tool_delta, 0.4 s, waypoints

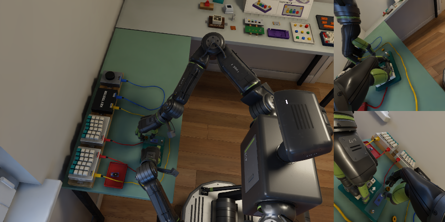R -41 1085 565, -2 100 -2, -99 -2 -10, 21, tips 15 29 124, 24 65 125, 6 65 126, -10 41 64, -22 40 58. L -5 1128 470, 1 99 11, -8 11 -99, 0, tips 33 -78 94, 29 -109 121, 6 -40 64, -10 -38 59, -22 -38 55. Base. Camera 1140, 4 84 55, 100 -4 0

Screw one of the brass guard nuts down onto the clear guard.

R499502500499503446499t500500500i500500500m500500500r500500502l500500500 L500506511494499500500t500499500i498516504r500500500l500500500 B500500500
